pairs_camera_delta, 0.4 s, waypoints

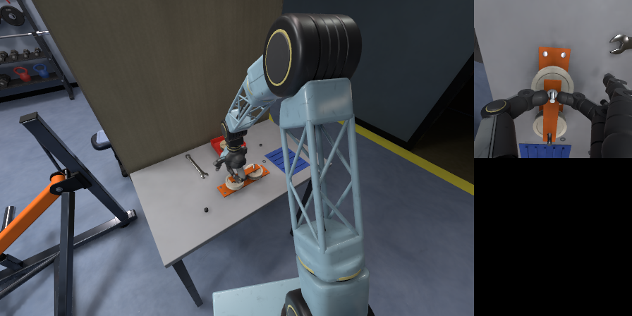R -12 87 958, 0 73 69, -56 -57 60, 13, tips 0 -20 158, 30 100 174, 0 16 160, -30 111 168. Camera 788, 0 -73 -69

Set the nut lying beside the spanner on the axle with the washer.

position x=+0 y=+0 z=+0 grip=+6 thumb thumb_x=+0 thumb_y=-3 thumb_z=+0 index index_x=+0 index_y=+17 index_z=-11 middle middle_x=+0 middle_y=+4 middle_z=+0 ring ring_x=+0 ring_y=+10 ring_z=-7
